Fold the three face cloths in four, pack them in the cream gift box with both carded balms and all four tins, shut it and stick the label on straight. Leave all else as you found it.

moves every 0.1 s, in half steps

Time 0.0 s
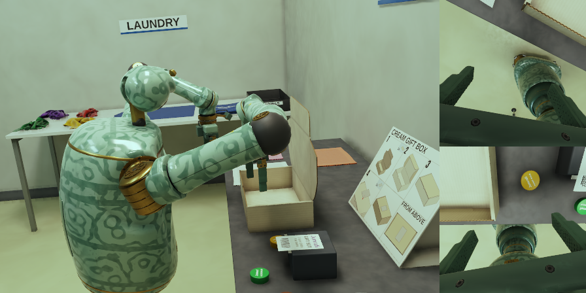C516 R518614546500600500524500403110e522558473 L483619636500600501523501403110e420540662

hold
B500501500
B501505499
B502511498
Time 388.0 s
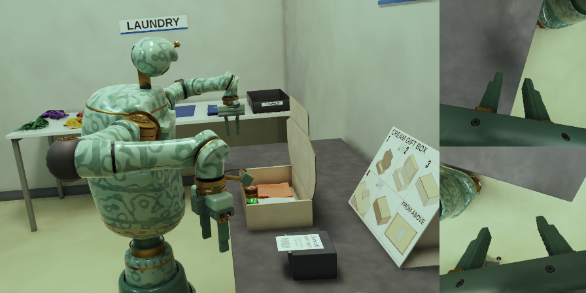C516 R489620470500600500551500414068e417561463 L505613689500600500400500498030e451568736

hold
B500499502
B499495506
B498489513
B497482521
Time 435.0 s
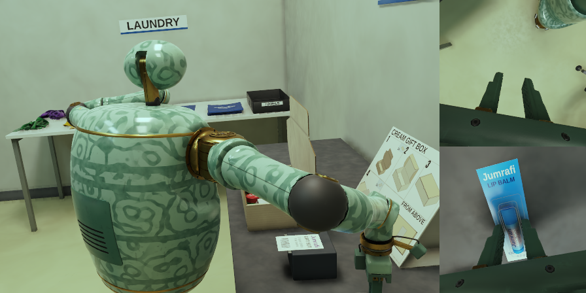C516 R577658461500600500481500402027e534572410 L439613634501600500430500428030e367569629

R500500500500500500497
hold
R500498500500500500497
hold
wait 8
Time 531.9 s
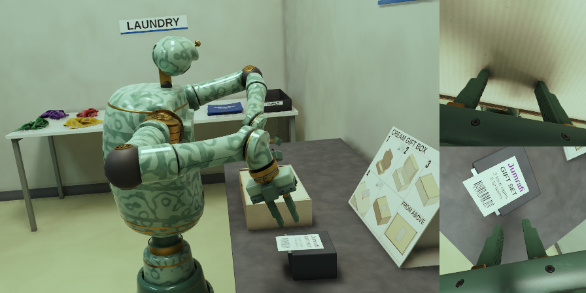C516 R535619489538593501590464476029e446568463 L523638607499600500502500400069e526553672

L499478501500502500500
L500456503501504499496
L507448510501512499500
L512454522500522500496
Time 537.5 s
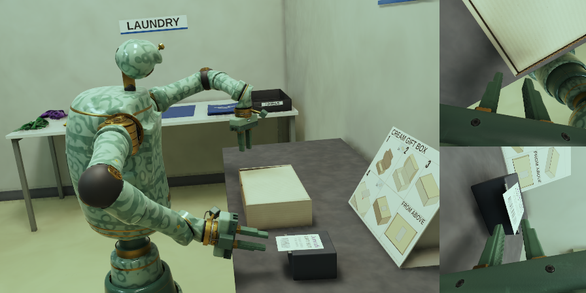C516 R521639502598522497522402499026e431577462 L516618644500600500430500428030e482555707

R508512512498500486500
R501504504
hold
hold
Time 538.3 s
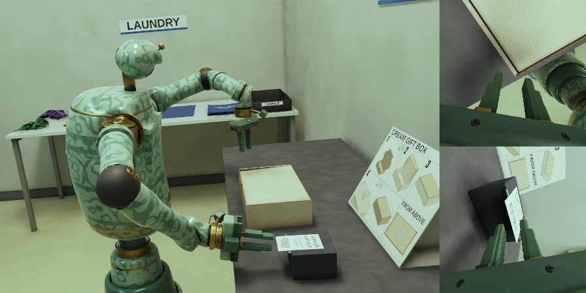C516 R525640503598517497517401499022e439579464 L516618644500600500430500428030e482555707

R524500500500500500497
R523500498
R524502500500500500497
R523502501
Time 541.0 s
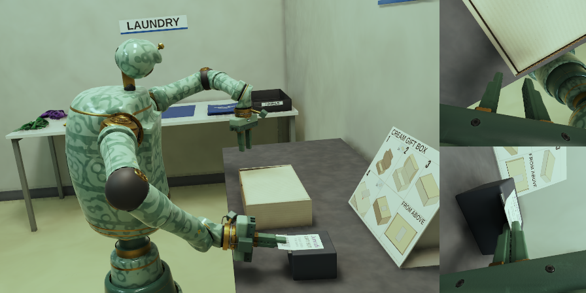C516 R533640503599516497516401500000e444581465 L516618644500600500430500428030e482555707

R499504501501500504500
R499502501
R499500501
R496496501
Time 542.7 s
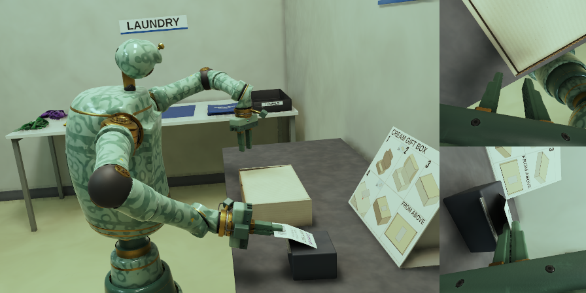C516 R531630503598519497518402499000e435577463 L516618644500600500430500428030e482555707

R495456515
R496462525
R497464547500500497500
R494468565
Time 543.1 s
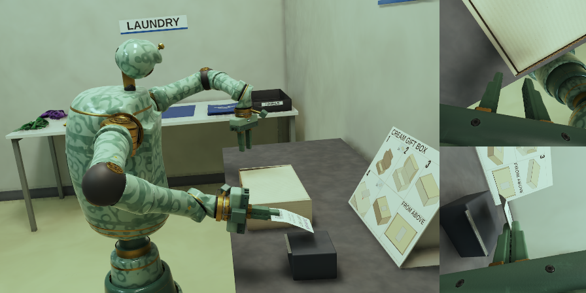C516 R530621509598518497518402499000e434576463 L516618644500600500430500428030e482555707

R495474578
R495480583
R495488586500498500500e582514525
R495492583e584520532
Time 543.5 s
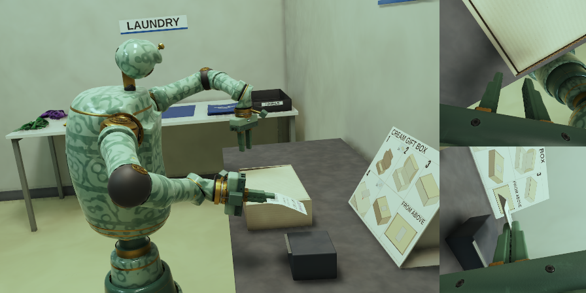C516 R529617526598518497518402499000e448580466 L516618644500600500430500428030e482555707

R496494585500498500500e585526539
R495498586500498500500e584534547
R496496588500498500500e581538556
R496496590500498500500e577544563
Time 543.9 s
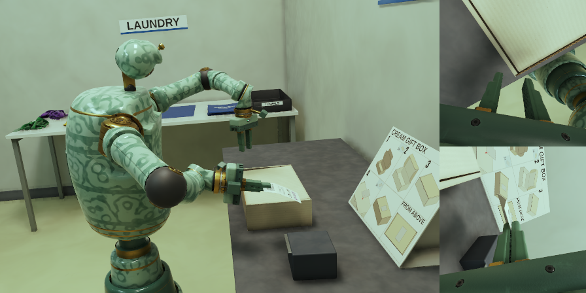C516 R528616544598518499518402500000e465586476 L516618644500600500430500428030e482555707

R496498590500496500500e569546572
R495498589e562548573
R495498586499498499500e553550576
R494498585499498499500e545550578
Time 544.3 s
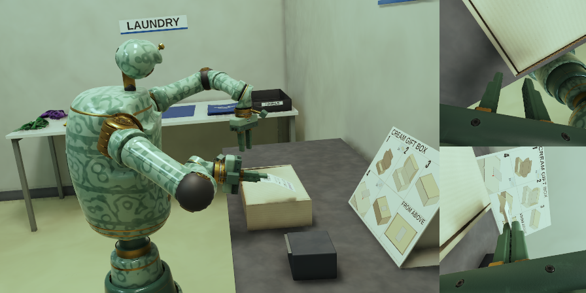C516 R528616563598518500518402500000e479596491 L516618644500600500430500428030e482555707

R494498582e536546578
R495500578500498500500
R495502575
R494502571500498500500
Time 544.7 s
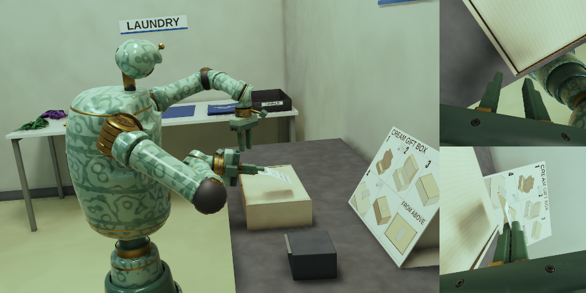C516 R527616580598518501518402500000e485606508 L516618644500600500430500428030e482555707

R494504565e513528567
R495508562e510522564
R493510561e507520561
R493510558
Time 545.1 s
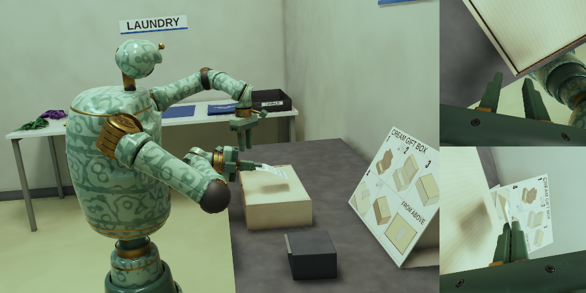C516 R526618594598518501518402500000e488612522 L516618644500600500430500428030e482555707

R493510555
R495508551
R496504531
R498502510
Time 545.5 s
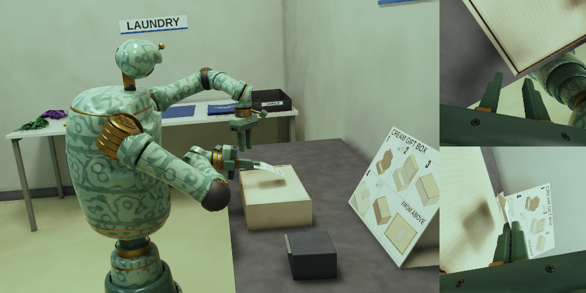C516 R525620603598518501518402500000e487615532 L516618644500600500430500428030e482555707

hold
hold
hold
hold
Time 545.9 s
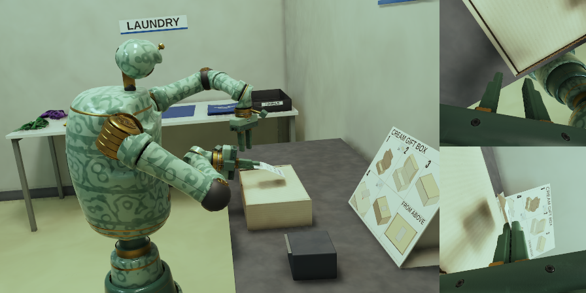C516 R525620603598518502518402500000e487615532 L516618644500600500430500428030e482555707

L516496491500492500500
L533492483500482500500
L542492475500478500500
L545494472500476500500
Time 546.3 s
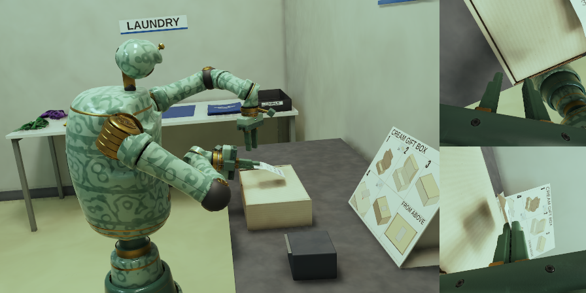C516 R525620603598518502518402500000e487615532 L523617640500600500440500420030e485553703

L547494468500474500500
L547496462500472500500
L547498457500470497500
L546498452500468497500
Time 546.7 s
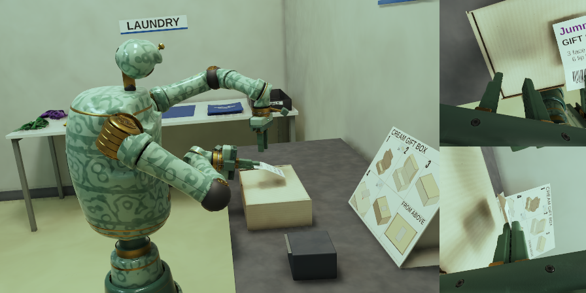C516 R525620603598518502518402500000e487615532 L533616632500600500458500409030e490552692

L546500447500468500500
L545504445500468500503
L541506444501468499500
L536506442500470497500
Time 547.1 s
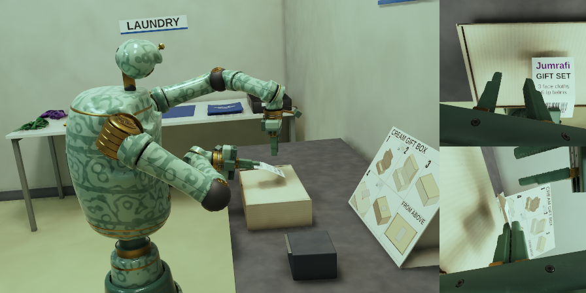C516 R525620603598518502518402500000e487615532 L542617620499600501481500402033e495553676

L529508443499474499500
L526510446499476499500
L523510449499478499500
L519508455501480499500
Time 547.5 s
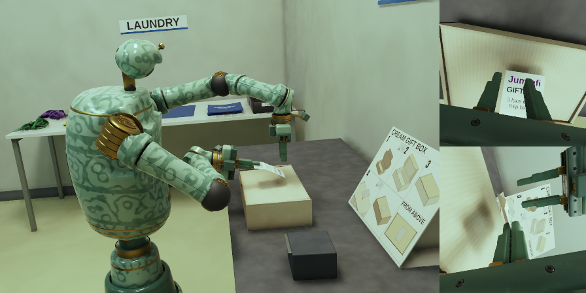C516 R525620603598518502518402500000e487615532 L548619609500600500498500400033e497555662

L510506472501488499500
L503502489
hold
hold
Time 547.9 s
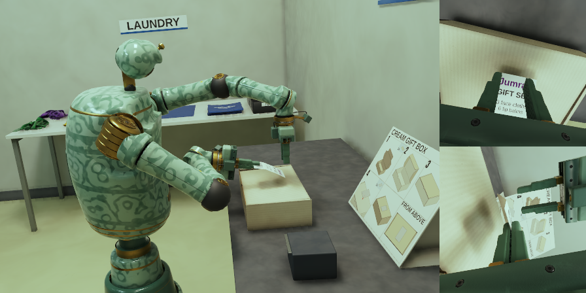C516 R525620603598518502518402500000e487615532 L549620607500600500501500400033e498557657

R503504500 L499504499
R508508500 L499510499
R510512502 L497514497
R510514502 L497516497497498500500
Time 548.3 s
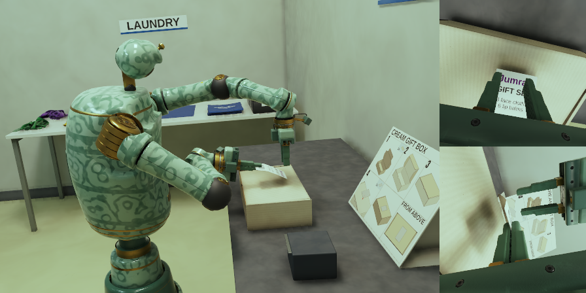C516 R527622604598518502518402500000e488614532 L548622606500600500501500400033e498558657

R507514502 L497518494
R504514502500500497500 L497518497
R501516501e504496502 L496518496
R500516500500500500500 L496516496
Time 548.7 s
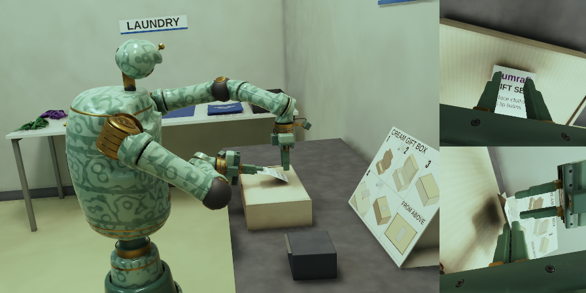C516 R528625604599516502516401500000e488614532 L548626605500600499502499400033e498560657

R500512500 L497514497
R497510500 L497512497
R497506500
L499502499
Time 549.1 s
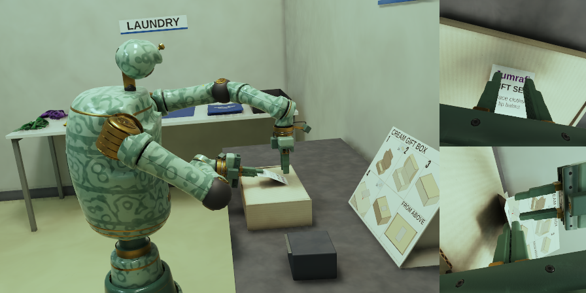C516 R528627604599517502517401500000e488614532 L548628605500600499502499400033e498561657

hold
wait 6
R497502500 L497502500
R496506501 L496506498
R494510500 L496508498503500500500
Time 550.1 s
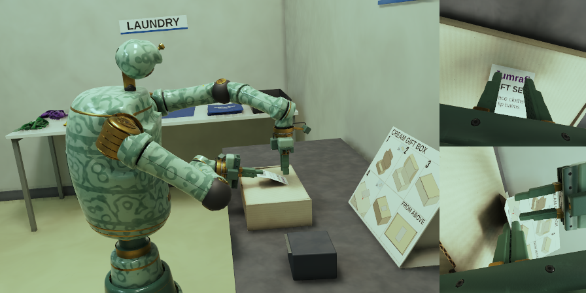C516 R528628604599517502517401500000e488615532 L547629605500600499502499400033e498562657

R494512500 L496508498
R494512500 L494510500
R494514500 L494512500
R494514500 L496514501
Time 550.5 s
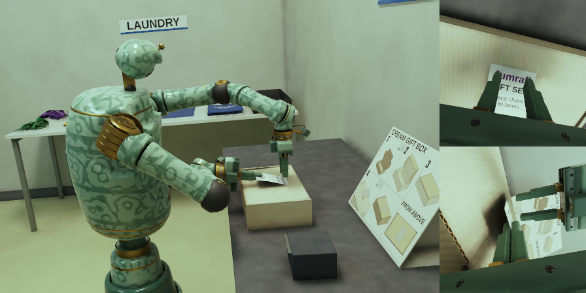C516 R527631604599517502517401500000e487616532 L547632605500600500502500400033e499563657

R496512498 L497512500
R497510500 L497510500
R497508500 L499508501
L499506501
